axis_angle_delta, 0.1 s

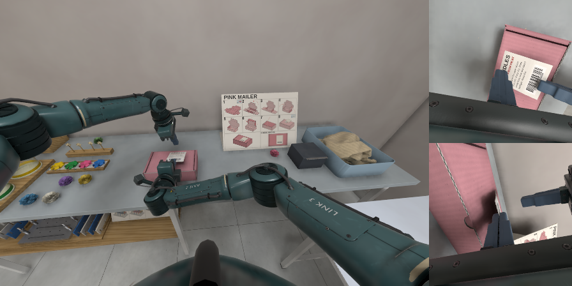R 541 150 97, 97 3 -25, 25 1 97, 0. L 626 148 138, 21 -13 -97, -98 -6 -21, 0. Base. Camera 116 -4 523, 79 -3 -61, -4 -100 0

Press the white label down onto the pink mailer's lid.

right position: -0.5 0.0 -1.4; rotation: 0.13 0.45 0.88 0.1; gripper: 0.0
left position: -0.3 0.0 -1.3
base: 0.0 0.0 0.0
